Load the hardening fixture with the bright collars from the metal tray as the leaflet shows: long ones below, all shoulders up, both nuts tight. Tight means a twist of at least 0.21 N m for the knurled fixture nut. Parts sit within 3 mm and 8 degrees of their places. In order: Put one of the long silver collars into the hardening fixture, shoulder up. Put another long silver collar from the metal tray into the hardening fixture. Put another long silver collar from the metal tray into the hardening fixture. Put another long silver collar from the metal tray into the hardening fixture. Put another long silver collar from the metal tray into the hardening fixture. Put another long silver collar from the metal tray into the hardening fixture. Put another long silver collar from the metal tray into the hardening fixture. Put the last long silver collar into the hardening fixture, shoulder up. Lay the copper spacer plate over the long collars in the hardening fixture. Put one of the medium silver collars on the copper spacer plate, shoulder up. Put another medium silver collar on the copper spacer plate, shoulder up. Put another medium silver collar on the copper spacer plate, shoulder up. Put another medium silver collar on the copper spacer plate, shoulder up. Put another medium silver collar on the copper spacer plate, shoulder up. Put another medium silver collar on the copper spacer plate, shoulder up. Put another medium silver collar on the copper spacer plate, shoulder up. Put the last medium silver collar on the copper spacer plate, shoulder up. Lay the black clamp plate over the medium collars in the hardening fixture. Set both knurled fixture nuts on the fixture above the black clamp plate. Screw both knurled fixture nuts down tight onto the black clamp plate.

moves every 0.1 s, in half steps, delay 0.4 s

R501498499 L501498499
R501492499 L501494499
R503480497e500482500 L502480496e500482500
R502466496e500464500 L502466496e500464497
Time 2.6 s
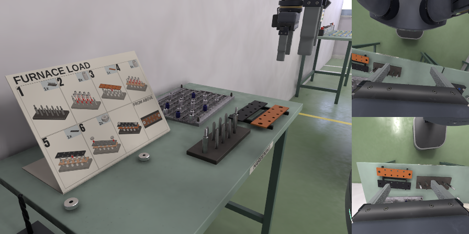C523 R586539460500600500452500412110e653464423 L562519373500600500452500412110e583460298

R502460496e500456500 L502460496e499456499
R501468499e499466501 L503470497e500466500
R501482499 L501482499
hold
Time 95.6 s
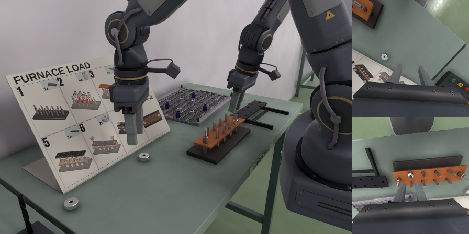C523 R548578454483598512441500419025e601458459 L479570385500600500487500401044e536461364

R445504583494500492500
R445504583494500492500
R444502585494500492500
R445506583494500492500
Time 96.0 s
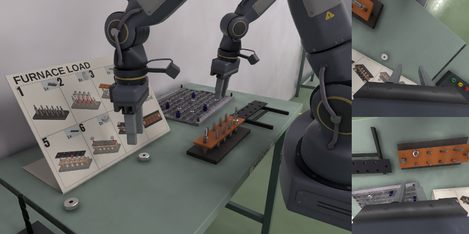C523 R538574469490599508441500419025e601460468 L479570385500600500487500401044e536461364

R452524573494500494500
R459544560496500496500
R477562533
R493566510
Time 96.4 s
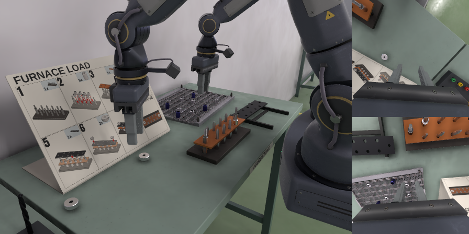C523 R525575487497600503441500419025e592469477 L479570385500600500487500401044e536461364

R503552500500500500500
R504532499
R501516499
R501508499
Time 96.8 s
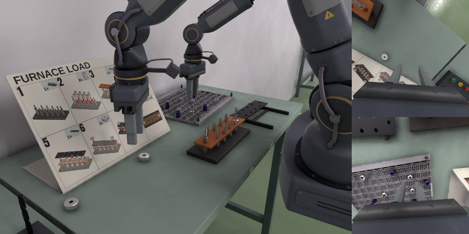C523 R518585498500600500441500419025e582480484 L479570385500600500487500401044e536461364

hold
hold
hold
R501512499
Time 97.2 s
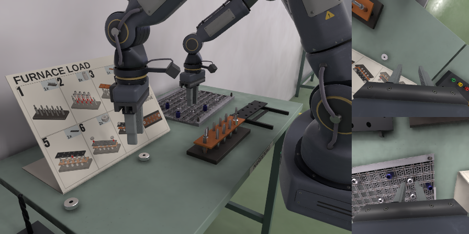C523 R518592497500600500441500419025e579484485 L479570385500600500487500401044e536461364

R501526499501500501500
R503534500
R504532499500500500475
R504520499
R501508499
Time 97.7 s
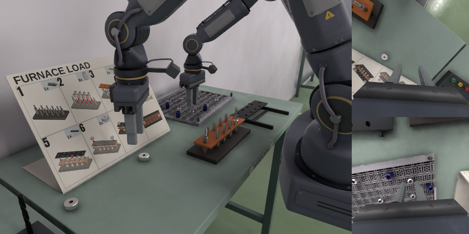C523 R518593497500600500441500419025e578485485 L479570385500600500487500401044e536461364

hold
R501500499
hold
hold
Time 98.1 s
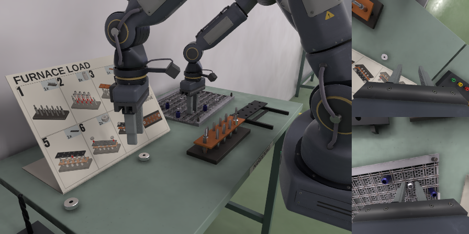C523 R518599497500600500441500419020e576488486 L479570385500600500487500401044e536461364

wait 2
R501478499
R501454496
R504426482
R506416462
R509430436e525456471
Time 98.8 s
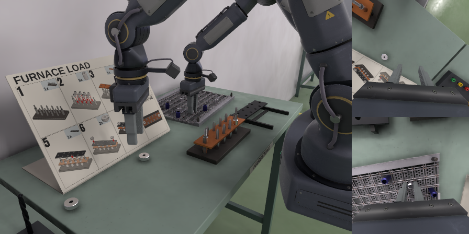C523 R518599497500600500441500419016e576488486 L479570385500600500487500401044e536461364

R511454413e515464467
R512472401
R511480397
R512484395
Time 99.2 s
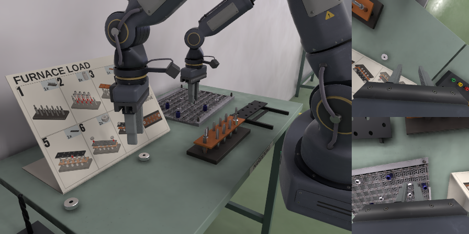C523 R519584492499600500441500419016e581480483 L479570385500600500487500401044e536461364

R515486395
R515486395
R513486396
R512484398
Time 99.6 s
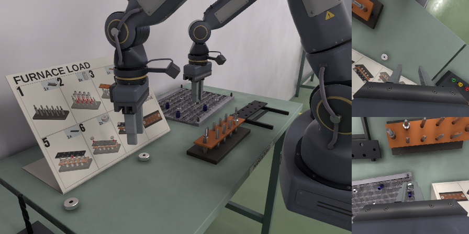C523 R521579471500600500441500419016e583473474 L479570385500600500487500401044e536461364

R512486398
R512500409
R510514426
R506520456
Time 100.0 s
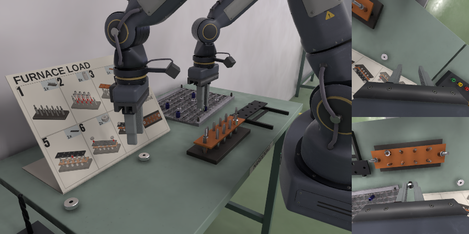C523 R523576449500600500441500419016e583468465 L479570385500600500487500401044e536461364

R504518482
R504512496
R503508500
hold
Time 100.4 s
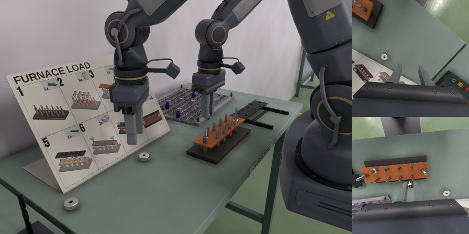C523 R525577432500600500441500419016e581467455 L479570385500600500487500401044e536461364

hold
hold
R501508501
R501518504
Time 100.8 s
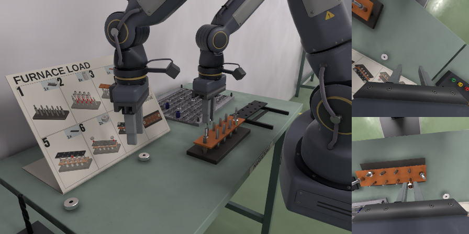C523 R525580430500600500441500419016e578468453 L479570385500600500487500401044e536461364

R501528504
R501530501
R503530500
R503528500500500500510
R501518501500500500509
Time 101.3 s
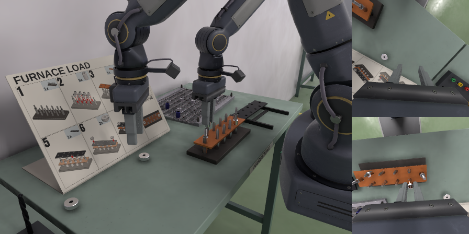C523 R525582430500600500441500419016e577469453 L479570385500600500487500401044e536461364

R501508501
hold
hold
hold
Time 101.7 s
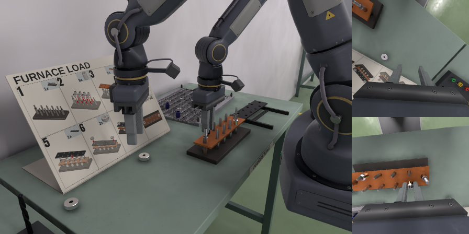C523 R525588431500600500441500419016e574472452 L479570385500600500487500401044e536461364

hold
hold
R503476500
R503450503
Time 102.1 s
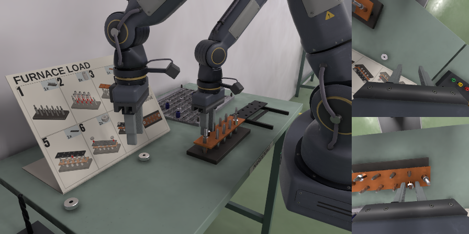C523 R525589431500600500441500419025e573472452 L479570385500600500487500401044e536461364

R506428520e544472526
R511426541e550472537
R517452572
R523488591
R525506604
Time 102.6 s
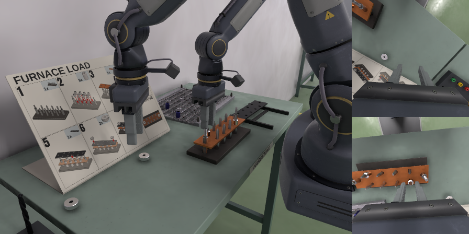C523 R525583431500600500441500419025e576470453 L479570385500600500487500401044e536461364

R526508606
R525508604
R526508606
R525508604
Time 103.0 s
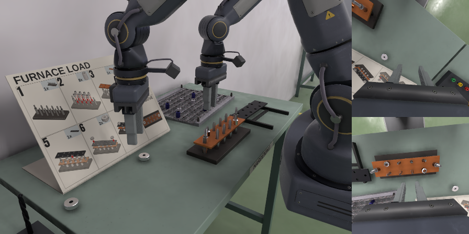C523 R529575447500600500441500419025e586465462 L479570385500600500487500401044e536461364

R523510606
R523510606
R525508604
R526508603
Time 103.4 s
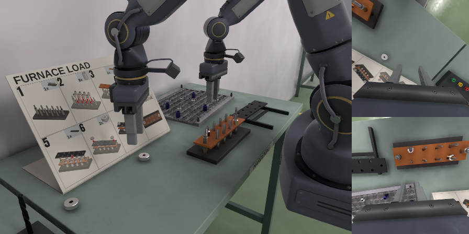C523 R534577469500600500441500419025e592466472 L479570385500600500487500401044e536461364

R525508604
R523508603
R525510604
R526512603
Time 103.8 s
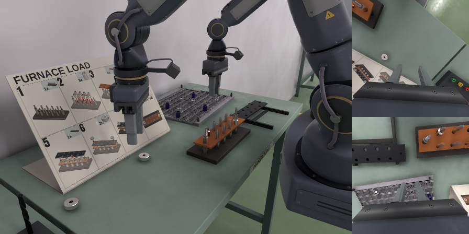C523 R539579492500600500441500419025e596468480 L479570385500600500487500401044e536461364

R523516600
R519530582
R514544561
R509542534
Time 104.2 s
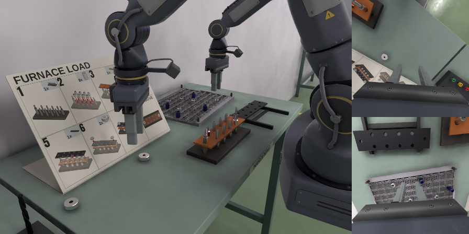C523 R544581514500600500441500419025e599473488 L479570385500600500487500401044e536461364

R503526511
R503514500
R501506499
hold
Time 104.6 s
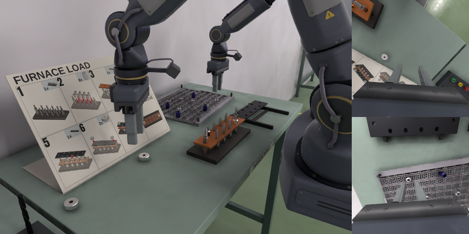C523 R547589530500600499441500419025e599480496 L479570385500600500487500401044e536461364

R501500499
hold
hold
hold
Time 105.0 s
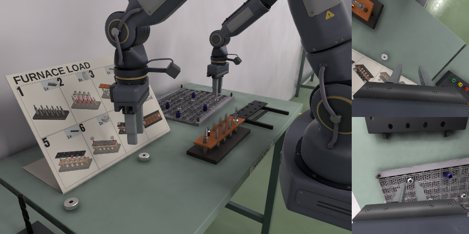C523 R547592531500600500441500419025e598482498 L479570385500600500487500401044e536461364

hold
R500498497
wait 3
R503514497
R503528497
R503536497
R501532499501500501475
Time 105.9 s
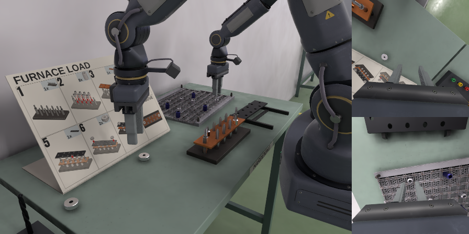C523 R547592531500600500441500419025e598482498 L479570385500600500487500401044e536461364

R501520499
R501508499
hold
hold
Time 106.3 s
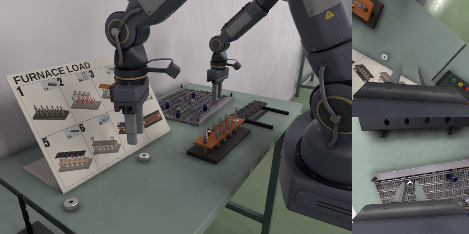C523 R547598531500600500441500419025e596485499 L479570385500600500487500401044e536461364

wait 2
R501476499e511494500
R500450494
R500424480
R493414458
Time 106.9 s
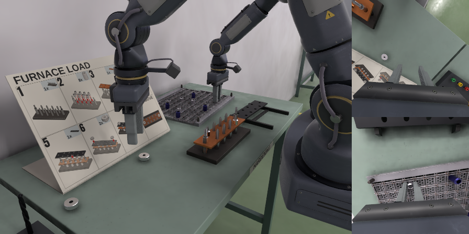C523 R547600531500600500441500419016e595486500 L479570385500600500487500401044e536461364

R491434428
R488460405499498499500
R487478396
R487486393
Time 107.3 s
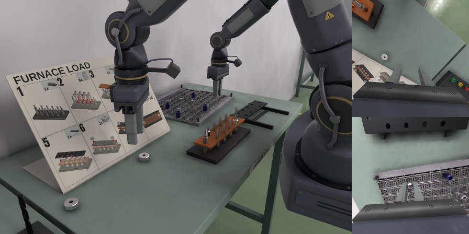C523 R547591529499600501441500419016e599481497 L479570385500600500487500401044e536461364

R488488388
R488490391
R487488393
R485490391
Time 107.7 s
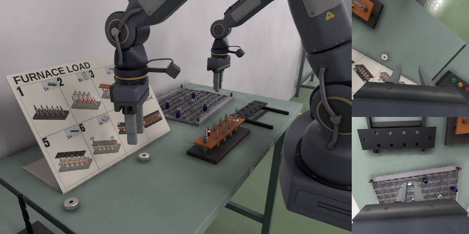C523 R544580509500600500442500419016e600470486 L479570385500600500487500401044e536461364

R487490393
R488490391
R488488391
R488488391
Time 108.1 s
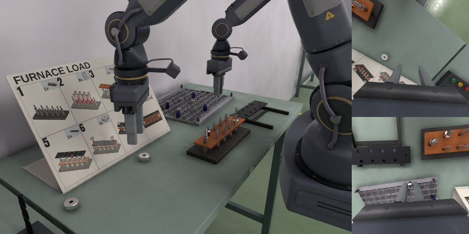C523 R541579488500600500442500419016e599467480 L479570385500600500487500401044e536461364

R486490390
R486490390
R487488393
R488490394e471502461
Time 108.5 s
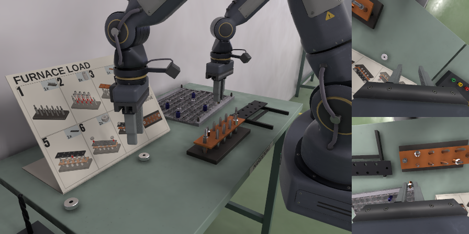C523 R538576466500600500442500419016e595464471 L479570385500600500487500401044e536461364

R488502405e465508464
R491514422e465512464
R496520449e471512472
R500520477e480510486
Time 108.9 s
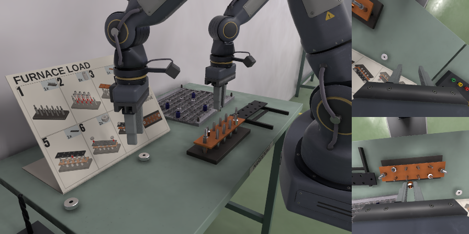C523 R534574439500600500442500419016e588463459 L479570385500600500487500401044e536461364

R501516496e487508496
R503508500e493504499
Re497502500
R503500500
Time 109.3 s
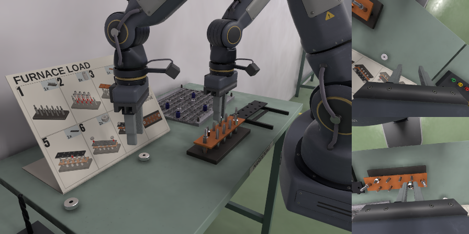C523 R533577426500600501442501419016e583465453 L479570385500600500487500401044e536461364

hold
hold
hold
hold
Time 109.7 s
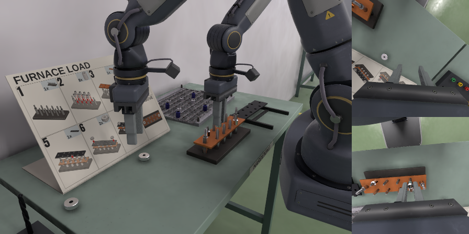C523 R532579425500600500442500419016e582466453 L479570385500600500487500401044e536461364

R501500501
R503500503
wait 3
R499508501
R499520501
R500528503
R501530501
R503530500
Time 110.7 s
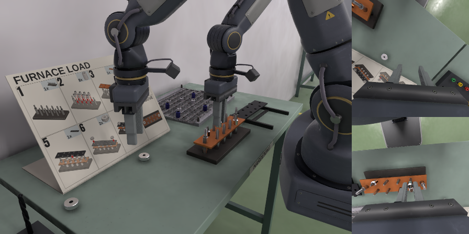C523 R532579426500600500442500419016e581466453 L479570385500600500487500401044e536461364

R503530500500500500510
R501520501500500500509
R501508501
hold
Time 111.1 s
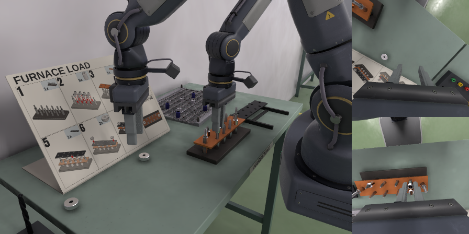C523 R532585426500600500442500419016e578468452 L479570385500600500487500401044e536461364

hold
hold
hold
hold
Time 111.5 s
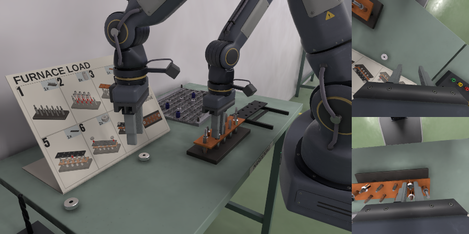C523 R532589426500600500442500419025e575470451 L479570385500600500487500401044e536461364

R503474500
R501448504
R495428523
R487430546
R479458574
R471492594
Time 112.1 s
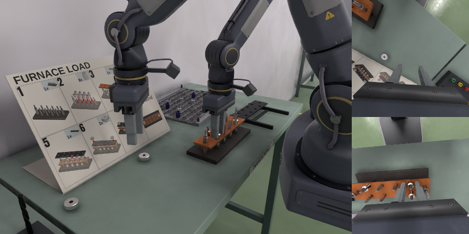C523 R532588426500600500442500419025e576469451 L479570385500600500487500401044e536461364

R468510602500502500500
R468512608
R470512604
R468512605
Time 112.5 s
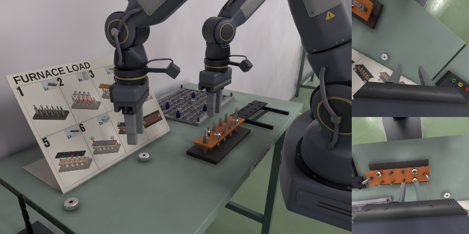C523 R529575435500600500442500419025e584465458 L479570385500600500487500401044e536461364

R468512605
R468512608
R468512605
R468512602
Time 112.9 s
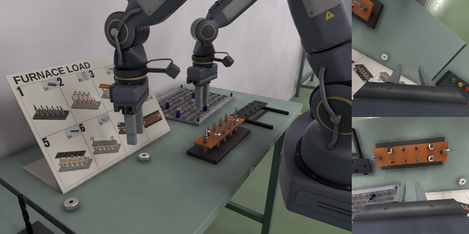C523 R521577460500600500441500419025e582471470 L479570385500600500487500401044e536461364

R468514605
R469518601
R475532587
R480546564
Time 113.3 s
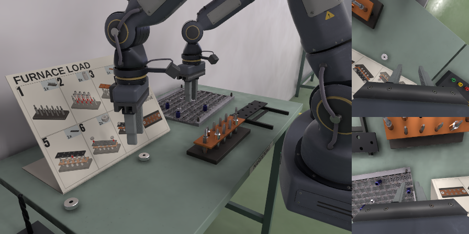C523 R515580479500600500441500419025e580477477 L479570385500600500487500401044e536461364

R489544537
R496530513
R501516501
R501510499499502501500
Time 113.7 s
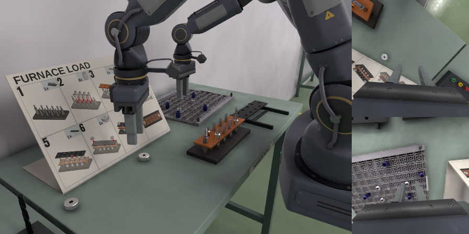C523 R508584500500600500441500419025e575487484 L479570385500600500487500401044e536461364

hold
R500500500500500500500
hold
hold
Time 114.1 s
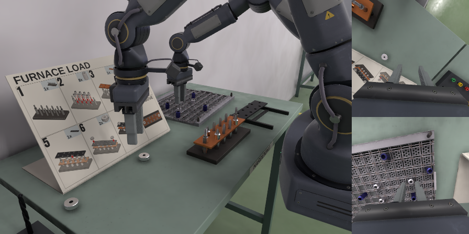C523 R507592505500600500441500419025e572494487 L479570385500600500487500401044e536461364

hold
hold
R503498497
hold
